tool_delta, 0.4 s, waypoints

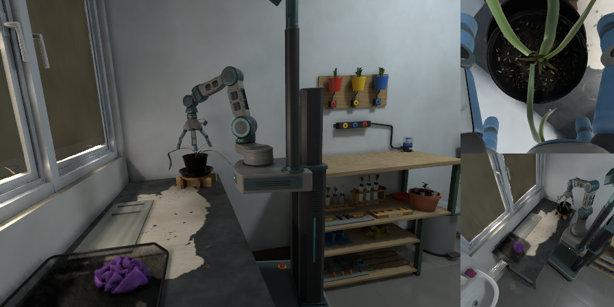R -225 189 1358, -1 100 0, -98 0 -22, 160, tips 0 -95 157, 95 0 157, 0 94 157, -94 0 157. Base. Camera 424, -1 18 98, 100 5 0

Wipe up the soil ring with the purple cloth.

R578529458500501472500t500500500i501500500m500501500r500500500 B500500500
